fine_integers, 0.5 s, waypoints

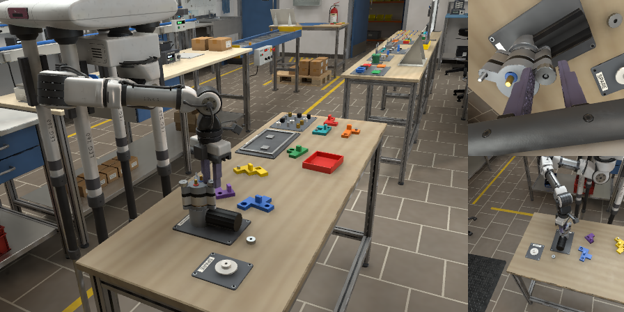R 620 -83 145, -1 -1 -100, 100 -8 -1, 31. Base. Camera 1315 -788 628, -60 70 -39, 76 64 -4
61962,-8303,14528,23034,21343,-208,3073,0,0,0

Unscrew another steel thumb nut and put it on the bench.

61907,-8294,14504,20861,23461,-86,1974,-3,-14,0
